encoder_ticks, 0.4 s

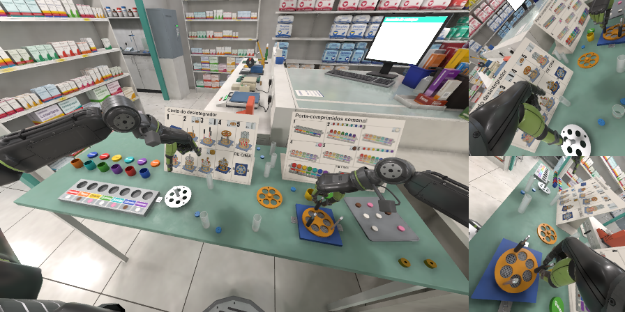R joints 73 62 -80 100 107 -58 -46, 465 -222 75, 2 0 -100, 25 97 1, 3, tips 15 35 124, 16 60 125, 6 45 63, -10 42 56, -22 41 51. L joints 95 72 -83 116 90 -63 11, 453 250 203, 0 0 -100, -82 58 0, 65, tips 15 7 124, 15 -101 125, 6 -43 74, -10 -40 66, -21 -39 59. Torso joints 457. Base. Camera 106 16 554, 74 14 -65, 19 -98 0
2882,2749,1140,3181,3260,1390,1521,3,15,35,124,16,60,125,6,45,63,-10,42,56,-22,41,51,3131,2864,1099,3372,3072,1330,2175,65,15,7,124,15,-101,125,6,-43,74,-10,-40,66,-21,-39,59,457,0,0,2048

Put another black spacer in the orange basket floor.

2882,2750,1141,3181,3260,1391,1521,10,15,29,124,16,63,125,6,45,67,-10,40,60,-22,40,54,3131,2864,1099,3372,3072,1330,2175,64,15,7,124,15,-102,124,6,-43,75,-10,-40,66,-21,-39,59,457,0,0,2048
